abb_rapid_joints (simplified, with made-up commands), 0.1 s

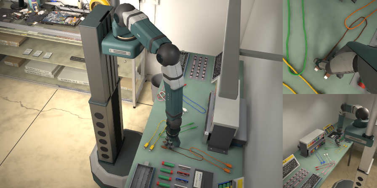R joints 40 90 82 8 -33, 354 -258 13, -60 8 -80, 79 -10 -60, 0, tips 51 46 118, 20 45 120, 5 29 79. Torso joints 965. Base. Camera 460 -1149 1255, -19 70 -69, 96 27 0
MoveAbsJ [40.4,89.6,82.1,8.4,-33.2], v10, fine, tool0;
g_MoveTo 0.0;
Set_thumb [50.6,45.8,117.7];
Set_index [20.4,45.1,119.7];
Set_middle [5.3,29.1,78.9];
Set_torso [964.8];
Set_base [0.0,0.0,0.0];

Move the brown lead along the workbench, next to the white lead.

MoveAbsJ [40.4,91.0,80.6,8.4,-33.2], v60, fine, tool0;
Set_thumb [50.6,45.9,117.7];
Set_index [20.2,45.5,119.4];
Set_middle [5.3,29.8,77.6];
